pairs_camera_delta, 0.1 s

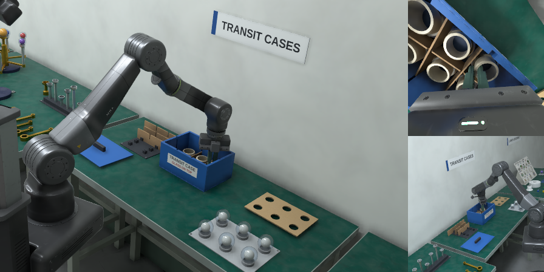R 28 108 1784, -12 89 44, 99 7 11, 6. Base. Camera 1729, 11 -89 -44

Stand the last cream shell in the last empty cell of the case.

position x=-1 y=+7 z=+4 rotation rx=+0.1 ry=+0.1 rz=-0.1 grip=-1
